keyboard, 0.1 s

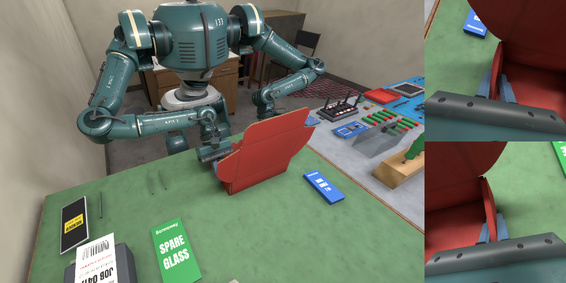R 25 503 413, 25 83 -49, -90 1 -43, 9. L 224 486 507, 24 83 -51, -90 0 -43, 19. Base. Camera 1330, -1 64 77, 100 1 0

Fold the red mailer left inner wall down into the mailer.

R> x9 L> r1 x10
